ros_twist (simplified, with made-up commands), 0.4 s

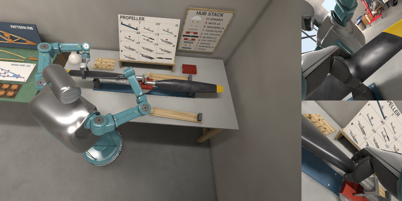R 563 -82 198, 0 0 -100, 86 51 0, 42, tips 15 21 124, 20 79 125, 4 76 125. L 360 258 198, -27 -16 -95, 81 50 -31, 96, tips 15 11 123, 22 -102 125, 4 -98 126. Base. Camera 4 -617 1199, 41 24 -88, 56 -83 4

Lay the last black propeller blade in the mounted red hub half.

right_twist: {linear: {x: 0.000, y: 0.000, z: -0.081}, angular: {x: 0.00, y: 0.00, z: 0.00}}
right_gripper: {position: 0.027}
right_thumb: {thumb_x: 0.000, thumb_y: 0.000, thumb_z: 0.000}
right_index: {index_x: 0.000, index_y: 0.000, index_z: 0.000}
right_middle: {middle_x: 0.000, middle_y: 0.000, middle_z: 0.000}
left_twist: {linear: {x: 0.001, y: 0.000, z: -0.079}, angular: {x: 0.00, y: 0.00, z: 0.00}}
left_gripper: {position: 0.081}
left_thumb: {thumb_x: 0.000, thumb_y: 0.000, thumb_z: 0.000}
left_index: {index_x: 0.000, index_y: 0.000, index_z: 0.000}
left_middle: {middle_x: 0.000, middle_y: 0.000, middle_z: 0.000}
cmd_vel: {linear: {x: 0.000, y: 0.000}, angular: {z: 0.000}}
